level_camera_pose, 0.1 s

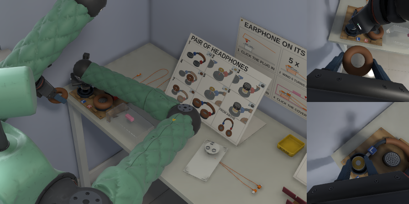R -294 1264 1534, -13 81 57, 97 0 22, 38. L -385 1212 1398, 44 82 37, 64 0 -77, 79. Camera 1324, 0 67 75, 100 -1 0
R427816634487581557597500522038 L404803600544582537564500423079

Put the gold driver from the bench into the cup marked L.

R427817634487581557597500522030 L404803599544582536564500423070
